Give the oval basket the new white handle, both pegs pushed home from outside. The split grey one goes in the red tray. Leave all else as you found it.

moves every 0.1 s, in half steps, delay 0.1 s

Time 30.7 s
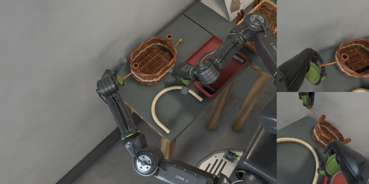C562 R528822428498600503431497572016t517526606i517568608m506543574r490540566l478539559e601778464 L472813428550584520568476431002t517466606i519443608m506455562r490457556l478458551e497787335

R438530489
R443526497
R452524500
R466518500
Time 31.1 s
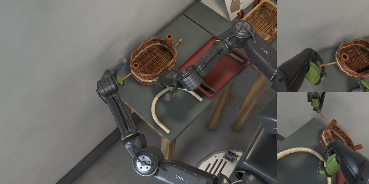C562 R514828425500600501431499572016t517526606i517568608m506543574r490540566l478539559e589780458 L472814428550584520568476431002t517466606i519443608m506455562r490457556l478458551e497787335

R479510499
R492504500
hold
hold
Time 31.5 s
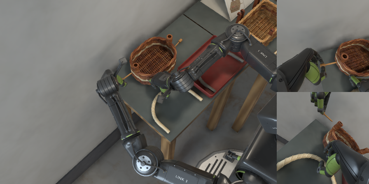C562 R509831425500600502431499572016t517526606i517568608m506543574r490540566l478539559e586782456 L472813428550584520568476431002t517466606i519443608m506455562r490457556l478458551e497787335

hold
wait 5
R503500500t500502500i500498499
R503506500t500504499i500496498m500500498r500500498l501500499 Lt502495498
R503512497t501506498i501494498m500500497r500500497l501500497
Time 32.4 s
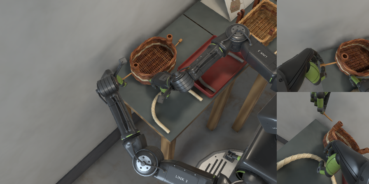C562 R509832425500600502431499572014t517526606i517567607m506543574r490540566l478539559e586782456 L472813428550584520568476431002t517466606i519443608m506455562r490457556l478458551e497787335

R503514497m500500497r500500497
R503516497t500504499i500496499m500500497r500500497l501500497
R503514497t499497502i499503502m500500502r500500502l500500502
R503512497m500500502r500500502l500500502
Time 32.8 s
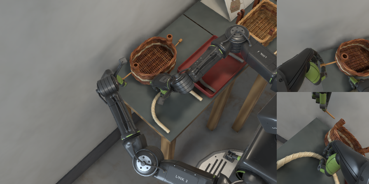C562 R509835425499600502431498572006t518532604i518562606m507543570r490540562l479539556e586784456 L472813428550584520568476431002t518466606i519443608m506455562r490457556l478458551e497787335

R500508500m500500503r500501503
Rm500500502r500500502l500500502
R501498499
Rt501500500i500501500
hold
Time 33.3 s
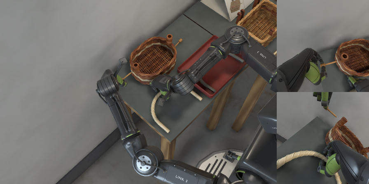C562 R509837425500600502431499572012t517528606i517566608m507543574r490540566l479539560e586785456 L472813428550584520568476431002t518466606i519443608m506455562r490457556l478458551e497787335

Rt501505500i501495500
Rt500505500
hold
Ri500495500
Rt500501500i500495500
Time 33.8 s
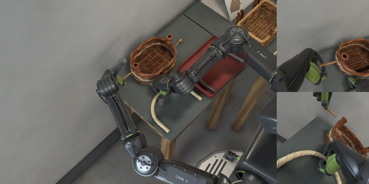C562 R509837425500600502431499572005t518532607i518561608m507543574r490540566l479539560e586785456 L472813428550584520568476431002t518466606i519443608m506455562r490457556l478458551e497787335

Rt500497500i500499500
R501500499t501504497i501495497m500500499r500500499l500500499
Rt501512493i502489493m500500497r500500497l500500497
Rt502517491i503486491l501500497
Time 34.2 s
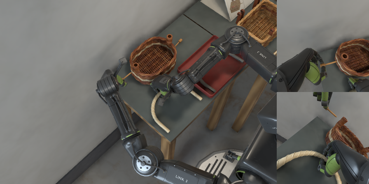C562 R509837425500600502431499572003t518533606i518558607m507543573r490540566l479539559e586785456 L472813428550584520568476431002t518466606i519443608m506455562r490457556l478458551e497787335

R501500499m500500497r500500497
Rt501516492i503485491m500500497r500500497l501501497
R503500500i503485492m500500497
R503502500m500500497r500500497
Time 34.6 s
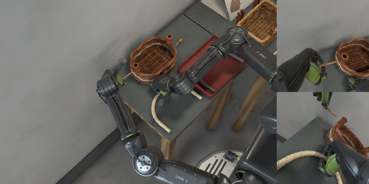C562 R509837425499600502431498572001t518535605i519558607m507543569r490540562l479540555e586785456 L472813428550584520568476431002t518466606i519443608m506455562r490457556l478458551e497787335

R501502499t502515492m500500497r500500497l500500498
hold
Rm500500497r500501497l500500498
hold
hold
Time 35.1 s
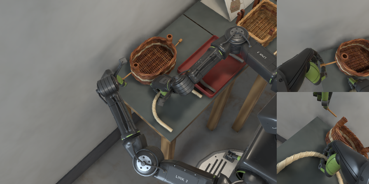C562 R509837425499600502431498572001t517535605i519558607m507543565r490540558l479540553e586786456 L472813428550584520568476431002t518466606i519443608m506455562r490457556l478458551e497787335

R501496499m500501498r499501499l500501499
R501492499
R503484500
R503472500501498501500m500501500r500502499l500501499
R504458499506498506500
